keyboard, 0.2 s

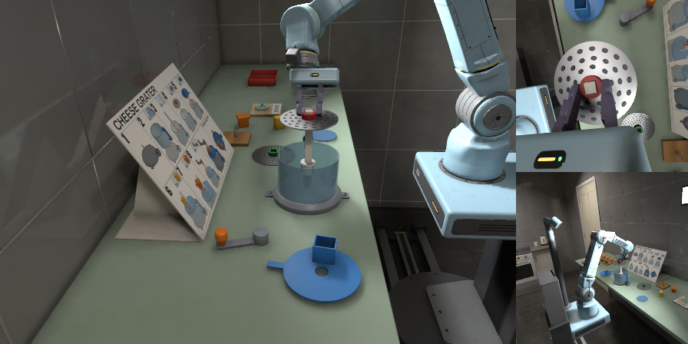R 84 318 840, -5 81 -58, -100 0 9, 30. Base. Camera 536, -2 49 87, 100 4 0

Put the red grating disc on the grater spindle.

> f28 x10
